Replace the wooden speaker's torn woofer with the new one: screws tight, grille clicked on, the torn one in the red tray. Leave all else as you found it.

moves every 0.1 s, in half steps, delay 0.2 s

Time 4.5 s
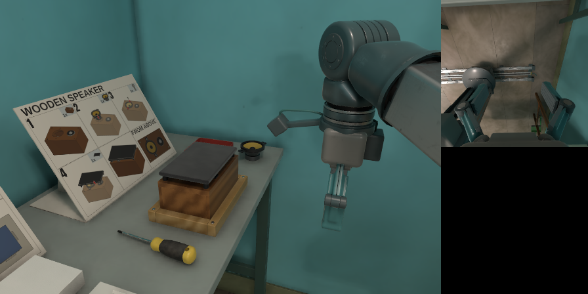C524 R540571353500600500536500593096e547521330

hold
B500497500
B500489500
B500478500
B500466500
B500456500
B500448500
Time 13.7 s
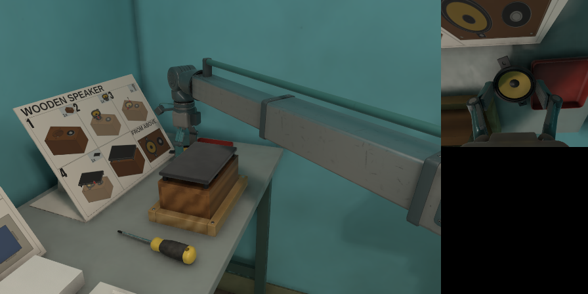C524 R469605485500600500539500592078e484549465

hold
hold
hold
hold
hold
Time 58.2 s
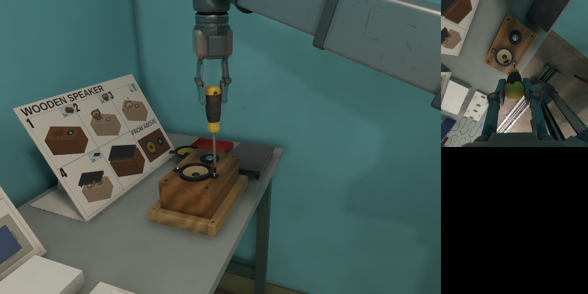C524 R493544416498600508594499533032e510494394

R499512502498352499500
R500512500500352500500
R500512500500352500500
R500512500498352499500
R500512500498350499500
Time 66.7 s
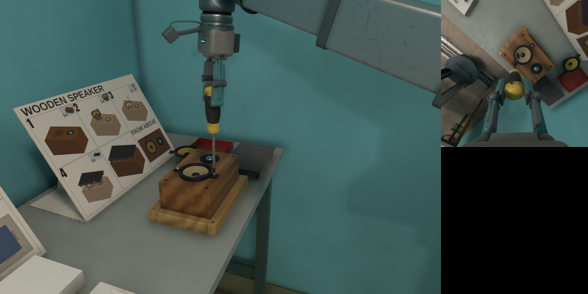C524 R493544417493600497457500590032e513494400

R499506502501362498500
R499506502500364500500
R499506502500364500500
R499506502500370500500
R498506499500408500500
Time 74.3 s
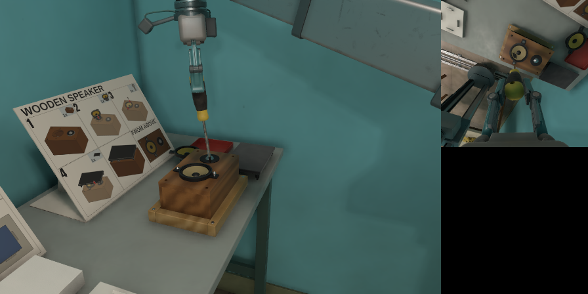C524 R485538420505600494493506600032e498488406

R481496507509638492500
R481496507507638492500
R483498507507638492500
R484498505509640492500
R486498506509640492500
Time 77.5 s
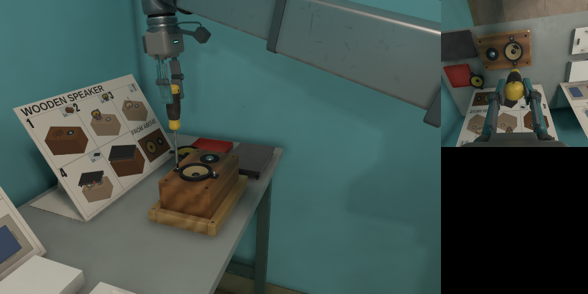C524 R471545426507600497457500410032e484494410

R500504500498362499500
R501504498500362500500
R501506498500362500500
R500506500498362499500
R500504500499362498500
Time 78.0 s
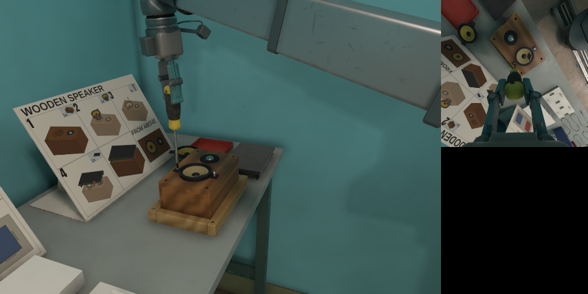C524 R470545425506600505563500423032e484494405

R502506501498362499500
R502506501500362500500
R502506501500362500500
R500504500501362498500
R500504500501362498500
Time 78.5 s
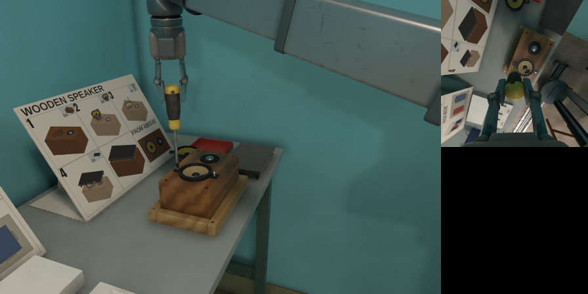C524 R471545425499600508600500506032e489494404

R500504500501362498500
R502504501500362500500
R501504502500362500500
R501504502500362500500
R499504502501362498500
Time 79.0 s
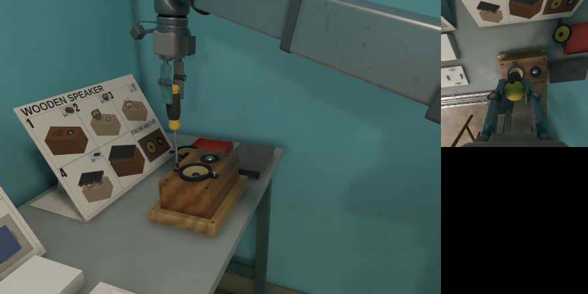C524 R471545425492600503534500594032e492494406

R500504500501362498500
R500504500500362500500
R500504500500362500500
R499504502500362500500
R500504500500362500500
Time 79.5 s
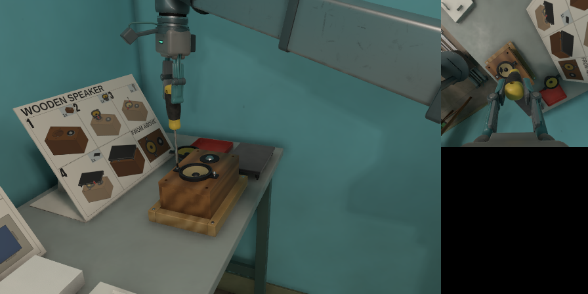C524 R471545425494600495435500576032e491494411

R500506500500362500500
R500504500500362500500
R499504502498370499500
R499504502498408499500
hold
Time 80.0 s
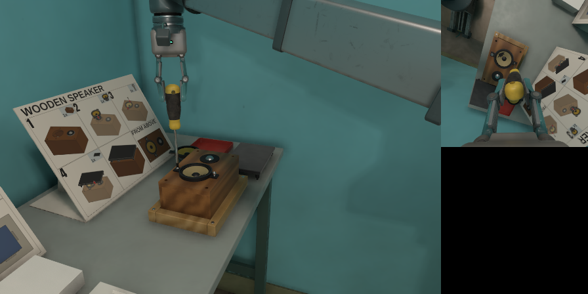C524 R471545425501600493402500482032e487494412

R500506500500484500500
hold
hold
R500498500500502500500
R500494500500514500500
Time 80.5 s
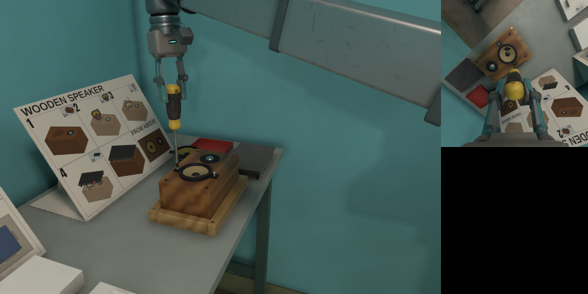C524 R471545426504600494417500444032e485494412

R500492500500554500500
R502494501500600500500
R502498501500630500500
R500500500500640500500
R501498498500644500500
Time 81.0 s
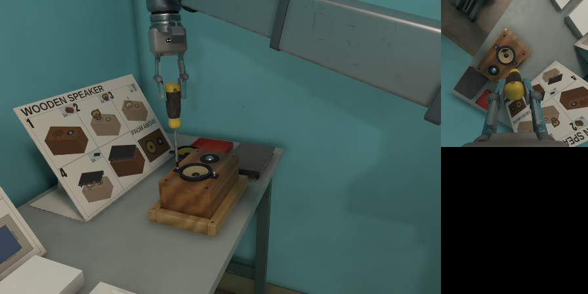C524 R471544425502600493405500470032e486493412

R501498498500644500500
R501498498499644502500
R500500500500644500500
R500500500500644500500
R500500500500644500500
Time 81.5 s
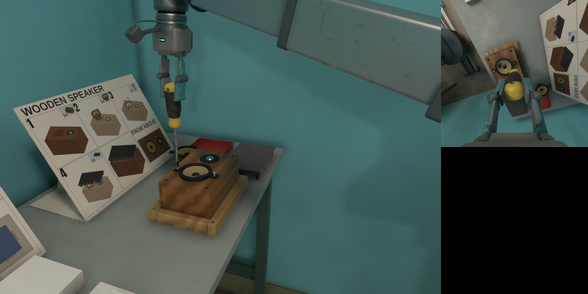C524 R471544425494600495429500571032e491493411

R500500500500644500500
R500498500500646500500
R500498500500646500500
R498500499500644500500
R498500499500644500500
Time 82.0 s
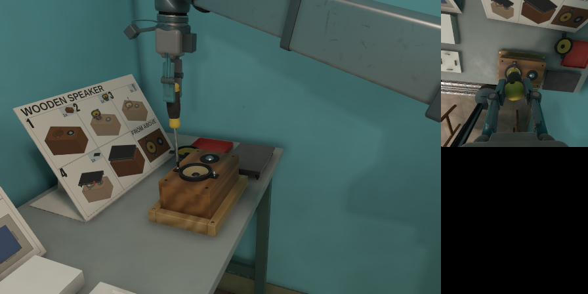C524 R471544425493600503532500595032e492493406

R498500499500644500500
R500500500500644500500
R500500500500644500500
R500500500500646500500
R500500500500646500500
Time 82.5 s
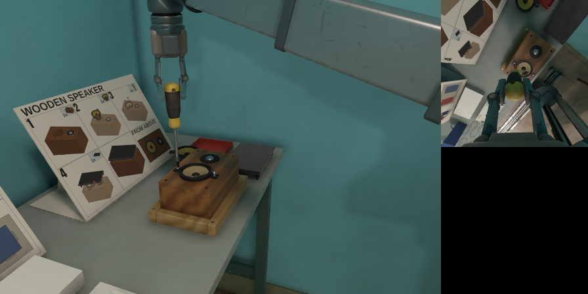C524 R471544425499600508599500513032e488493404

R500506500502644501500
R500512500500628500500
R500510500500546500500
R500506500500452500500
R501506498500384500500
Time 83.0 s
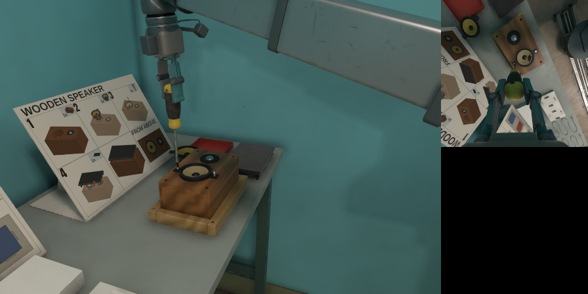C524 R470545425506600505557500418032e484494406

R500506500500360500500
R500506500501354498500
R500506500501352498500
R502506501501352498500
R502506501500352500500
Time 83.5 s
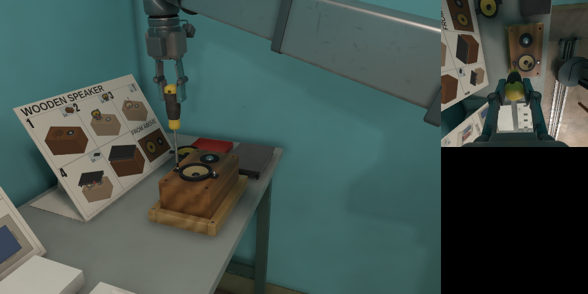C524 R471545425502600508596500472032e487494404

R502506501500352500500
R500506500501352498500
R500506500501352498500
R500506500501352498500
R499506502501352498500
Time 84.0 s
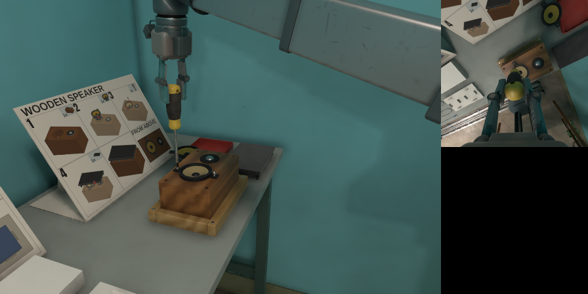C524 R471545425493600506567500574032e492494405

R499506502500352500500
R499506502500352500500
R500506500500352500500
R500506500500352500500
R500506500500352500500
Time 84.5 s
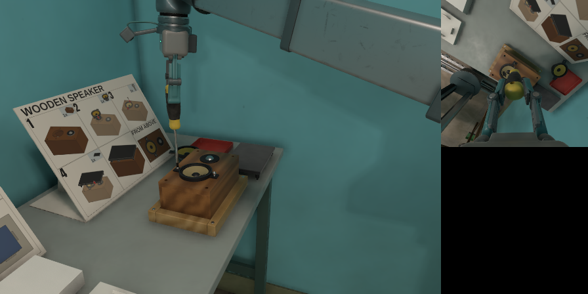C524 R471545425492600497463500593032e492494410

R500506500500352500500
R500506500500352500500
R498506499500352500500
R498506501500360500500
R499506502498400499500
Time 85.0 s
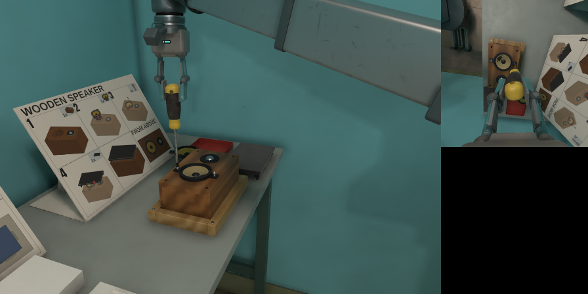C524 R471545425499600492400500507032e488494412

R499506502498448499500
R500506500
hold
hold
R500500500500502500500
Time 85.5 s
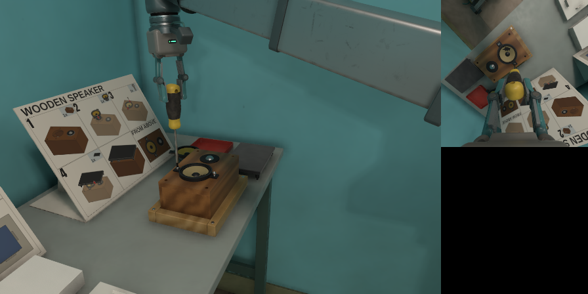C524 R471545426504600493416500445032e485494412

R500494500500512500500
R501492498500554500500
R501494498500598500500
R501498498500630500500
R500500500500640500500
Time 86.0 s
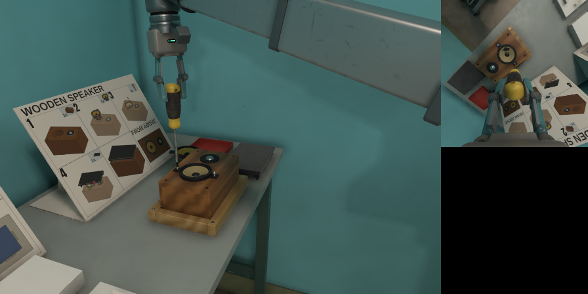C524 R471544426504600493411500454032e486493412

R502498501500644500500
R502498499500644500500
R500498500500644500500
R498500499500644500500
R498500499500644500500
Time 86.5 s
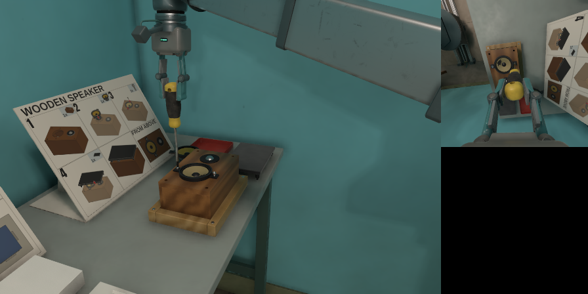C524 R471544425496600493416500554032e490493412

R501500498500644500500
R500500500500644500500
R500500500500644500500
R500498500500646500500
R500498500500646500500
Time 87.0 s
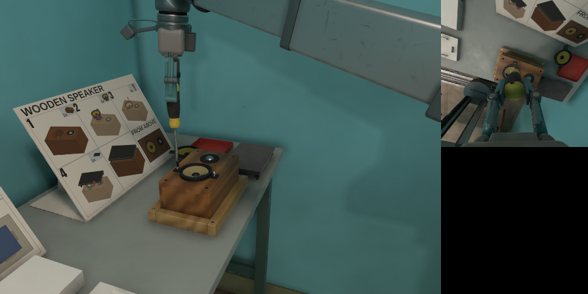C524 R471544425492600501511500599032e492493407

R500498500500644500500
R498500499500644500500
R498500499500644500500
R498500499500644500500
R500500500500644500500
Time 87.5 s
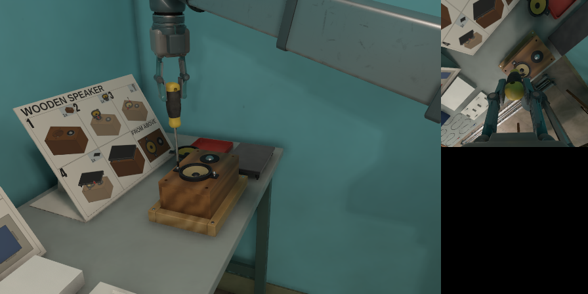C524 R471544425498600507594500534032e489493404

R502500501500644500500
R500506500500644500500
R500512500500628500500
R500512500500546500500
R501508498500452500500
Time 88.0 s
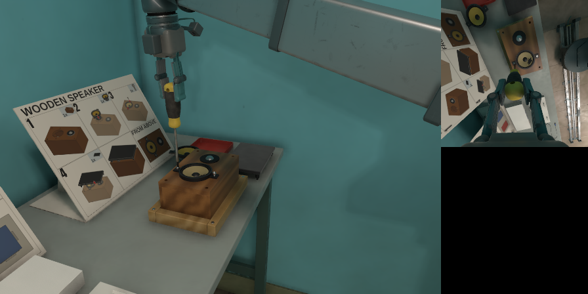C524 R471544425506600505573500431032e485493405

R501506498500386500500
R500506500498360499500
R500506500499354498500
R500506500499352498500
R502506501500352500500
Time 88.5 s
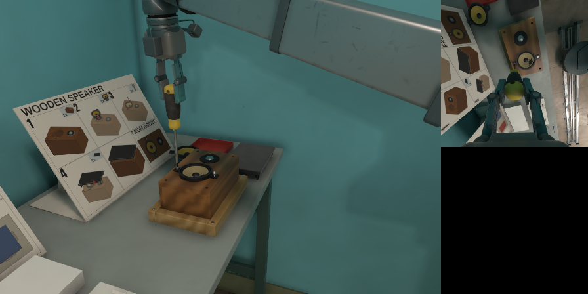C524 R471545425504600507588500452032e486494404

R502506501500352500500
R502506501500352500500
R500506500501352498500
R500506500501352498500
R500506500501352498500
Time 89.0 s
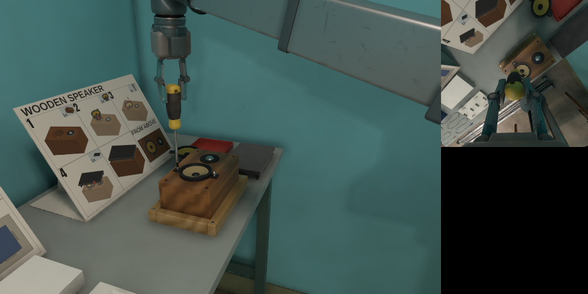C524 R471545425495600507582500558032e491494404

R500506500501352498500
R500506500500352500500
R499506502500352500500
R499506502500352500500
R499506502500352500500
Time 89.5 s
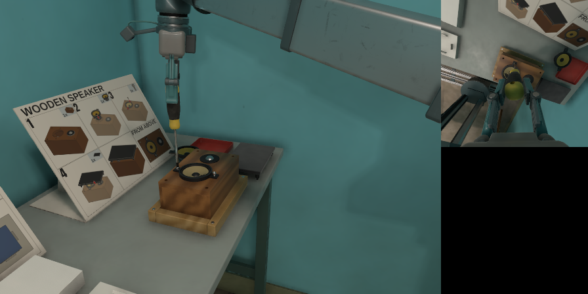C524 R471545425492600499484499599032e492494408

R500506500500352500500
R500506500500352500500
R500506500500352500500
R498506499500352500500
R498506501500360500500
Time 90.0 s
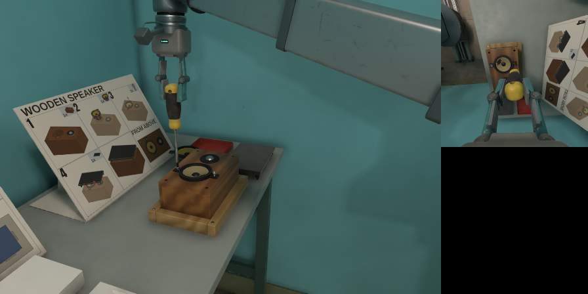C524 R471545425496600493408500539032e489494412

R499506502498400499500
R499506502498448499500
R500506500
hold
hold
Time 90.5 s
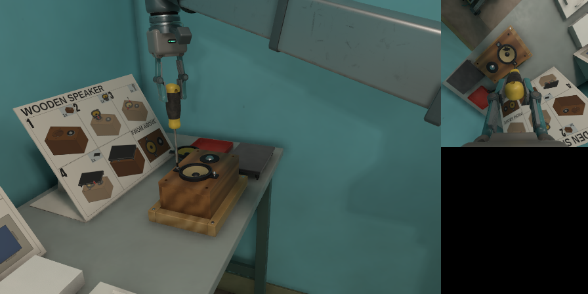C524 R471545426504600493416500446032e485494412

R500500500500502500500
R500494500500512500500
R500492500500554500500
R501492498500598500500
R502496499500630500500
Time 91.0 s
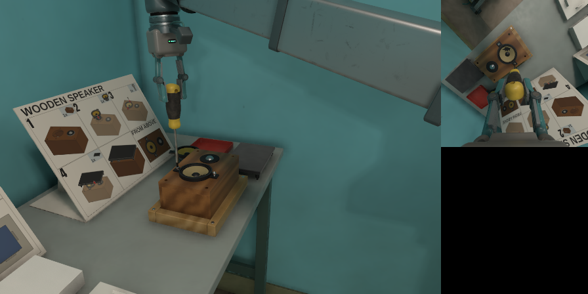C524 R471545426504600493415500447032e485493412

R502500499500640500500
R500500500500644500500
R500500500500644500500
R500500500500644500500
R500500500500644500500
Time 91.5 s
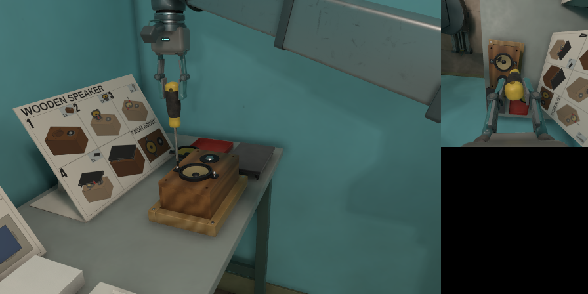C524 R471544425497600493406500534032e489493412

R501498498500644500500
R499498498500644500500
R500500500500644500500
R500500500500646500500
R500500500500646500500
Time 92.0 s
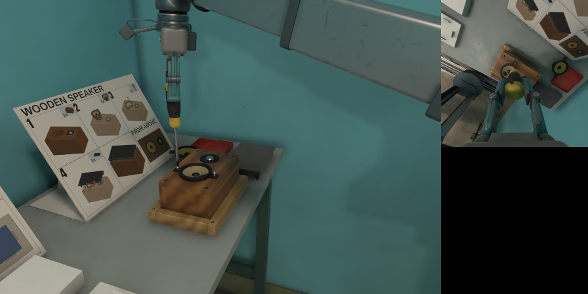C524 R471544425492600499489500599032e492493408

R498498499500644500500
R498500499500644500500
R498500499500644500500
R500500500500644500500
R500498500500644500500
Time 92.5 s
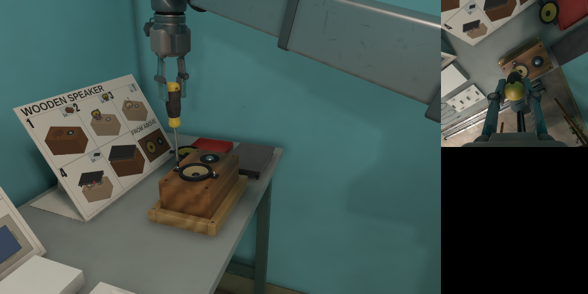C524 R471544425496600507584500554032e490493404

R501500502500644500500
R499500502500644500500
R500506500500644500500
R500512500500628500500
R500512500500546500500
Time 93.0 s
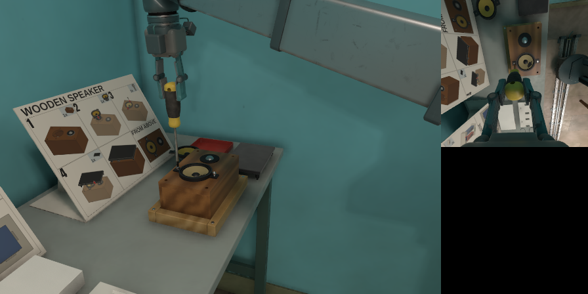C524 R471544425504600507586500449032e486493405

R501508498500452500500
R501506498500386500500
R501506498501360498500
R500506500499354498500
R500506500499352498500
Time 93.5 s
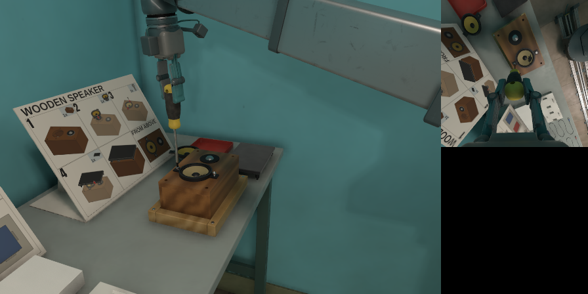C524 R471545425505600506575501434032e485494405

R502506501498352499500
R502506501500352500500
R502506501500352500500
R500506500501352498500
R500506500501352498500
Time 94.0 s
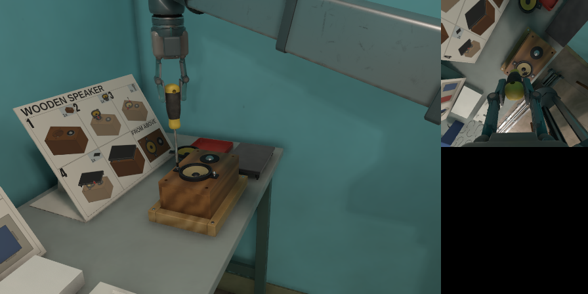C524 R471545425497600508596500528032e490494404

R500506500501352498500
R500506500500352500500
R500506500500352500500
R499506502500352500500
R499506502500352500500
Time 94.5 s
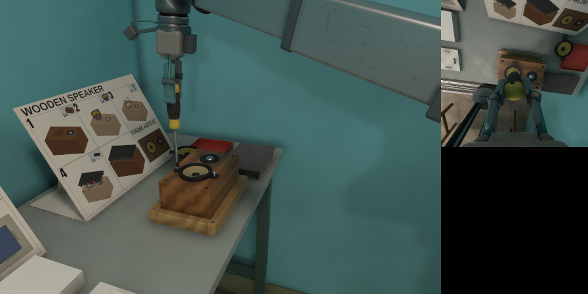C524 R471545425492600502517500598032e492494407

R499506502500352500500
R500506500500352500500
R498506499500352500500
R498506499500352500500
R498506499500352500500
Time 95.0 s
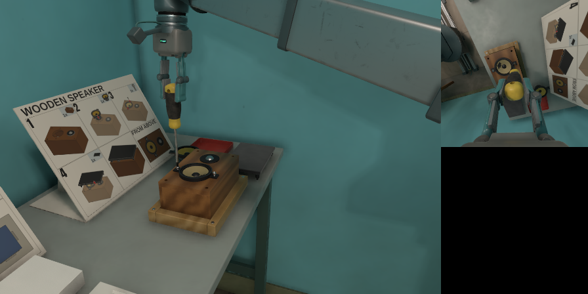C524 R471545426496600493413500549032e490494412

R500506500500360500500
R500506500500400500500
hold
hold
hold
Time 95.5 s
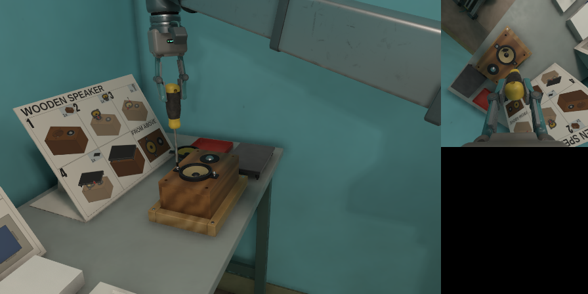C524 R471545425504600493413500451032e485493412

hold
R500500500498502499500
R500494500498514499500
R500492500500554500500
R501492498500598500500
R501496498500630500500
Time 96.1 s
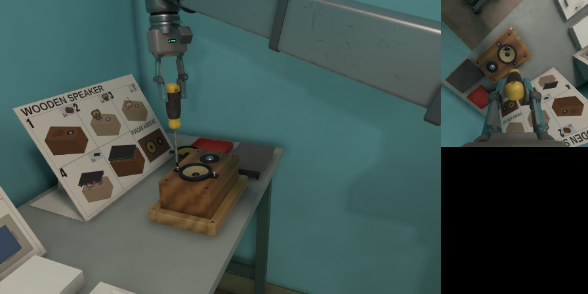C524 R471545426504600493416500446032e485493412

R500500500500642500500
R502500501500644500500
R500500500500644500500
R500500500500644500500
R500500500500644500500
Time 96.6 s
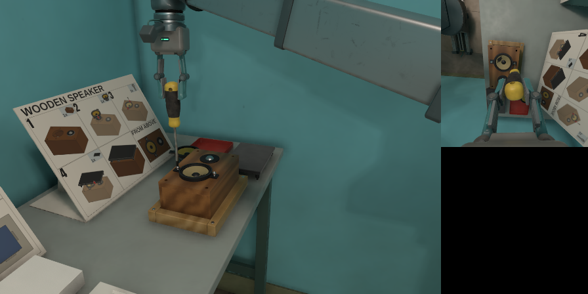C524 R471544425498600492403500524032e489493412

R501498498500644500500
R501498498500644500500
R498498499500644500500
R498500499500644500500
R500500500500644500500
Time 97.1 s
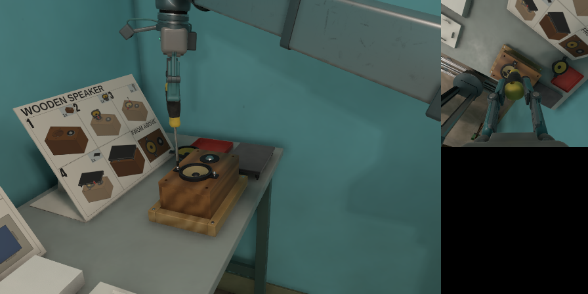C524 R471544425492600498479500598032e492493408

R500500500500644500500
R500500500500644500500
R498500499500644500500
R500500500500644500500
R500498500500644500500
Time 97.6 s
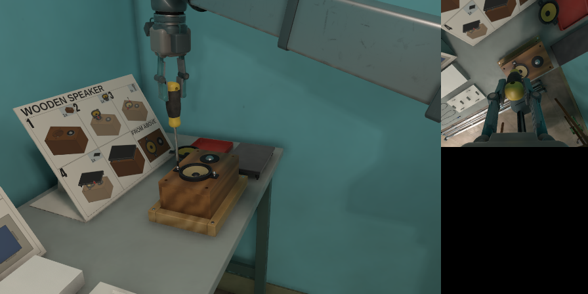C524 R471544425496600507584500554032e490493404

R500498500500644500500
R500500500500644500500
R499508502500644500500
R499512502500628500500
R500512500500546500500
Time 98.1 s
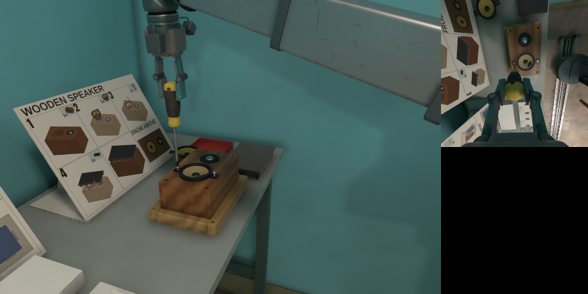C524 R470544425504600507586500449032e485493405

R501506498500452500500
R501506498500384500500
R501506498498360499500
R500506500498354499500
R500506500498352499500
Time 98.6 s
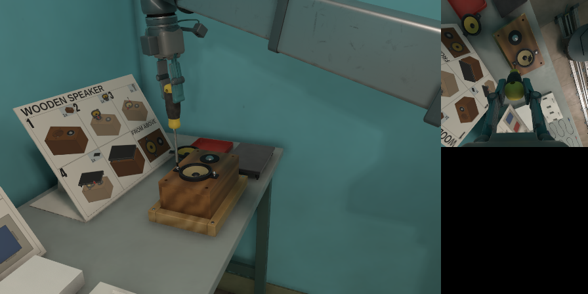C524 R470545425505600506575500434032e485494405

R500506500500352500500
R500506500500352500500
R500506500500352500500
R500506500500352500500
R500506500500352500500
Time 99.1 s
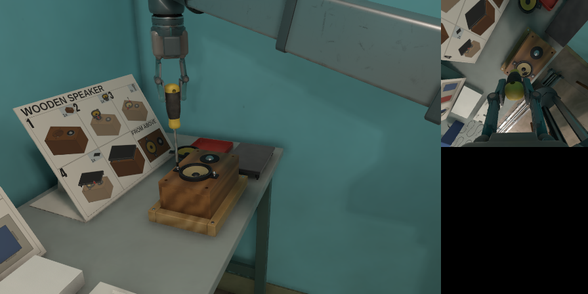C524 R471545425498600508596500527032e490494404

R500506500500352500500
R500506500500352500500
R500506500500352500500
R500506500500352500500
R500506500500352500500
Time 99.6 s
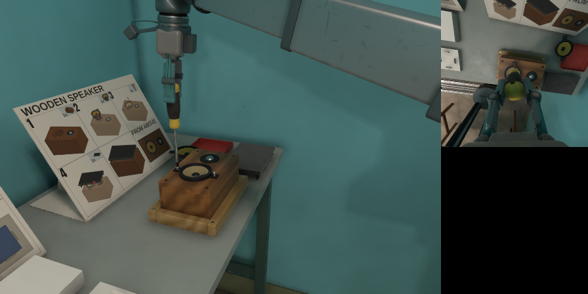C524 R471545425492600501506500600032e492494408

R500506500500352500500
R500506500500350500500
R500506500500350500500
R500506500500352500500
R498506499500352500500
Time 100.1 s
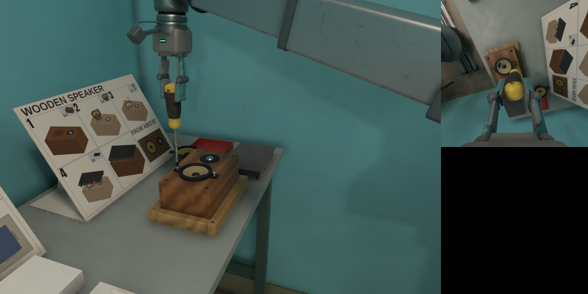C524 R471545425496600493413500549032e490493412

R498506499500360500500
R498506499498402499500
R499506502498450499500
hold
R500506500500494500500
